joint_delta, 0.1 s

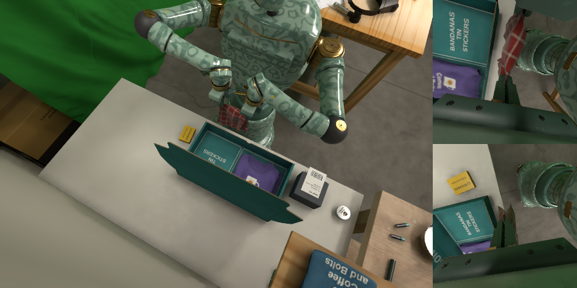R joints 122 25 -106 126 127 -84 32, 360 -59 962, 0 5 -100, -100 2 0, 3. L joints 97 28 -80 127 131 -117 48, 361 66 964, 0 -6 -100, -100 0 0, 3. Torso joints 265. Base. Camera 888 174 1864, -36 -16 -92, -46 89 2

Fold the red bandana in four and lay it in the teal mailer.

R474496486497463511503502 L471501491497463505488502 B500500500
